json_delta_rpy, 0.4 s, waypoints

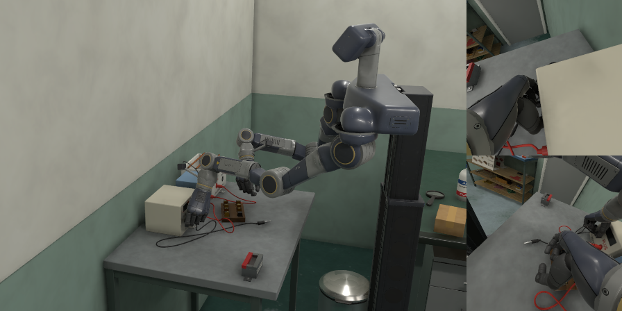R 378 -225 80, -34 7 -94, 18 98 0, 13, tips 17 27 106, 17 66 107, 6 43 74, -10 40 66, -21 39 59. L 613 -30 36, 31 -19 -93, 1 -98 20, 6, tips 17 -32 106, 18 -62 107, 7 -45 70, -10 -40 62, -21 -39 56. Base. Camera 269 1621 874, 10 -94 -32, -99 -12 2

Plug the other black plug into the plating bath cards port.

{"right": {"position": {"x": -3.7, "y": 53.8, "z": -22.8}, "rotation": {"roll": -0.2, "pitch": -0.2, "yaw": 17.3}, "thumb": {"thumb_x": -0.7, "thumb_y": 0.3, "thumb_z": 0.0}, "index": {"index_x": 0.1, "index_y": 0.6, "index_z": 0.1}, "middle": {"middle_x": 0.0, "middle_y": 0.2, "middle_z": 0.3}, "ring": {"ring_x": -0.1, "ring_y": 0.8, "ring_z": -0.6}, "little": {"little_x": 0.2, "little_y": -0.1, "little_z": 0.0}}, "left": {"position": {"x": -18.8, "y": 9.6, "z": 24.8}, "rotation": {"roll": 0.5, "pitch": 0.0, "yaw": -1.5}, "grip": 0.16, "thumb": {"thumb_x": 1.3, "thumb_y": 7.0, "thumb_z": 1.5}, "index": {"index_x": -1.3, "index_y": -5.1, "index_z": 1.2}, "middle": {"middle_x": 0.0, "middle_y": 1.3, "middle_z": 3.6}, "ring": {"ring_x": 0.0, "ring_y": 0.0, "ring_z": 2.9}, "little": {"little_x": 0.2, "little_y": -0.1, "little_z": 2.5}}}
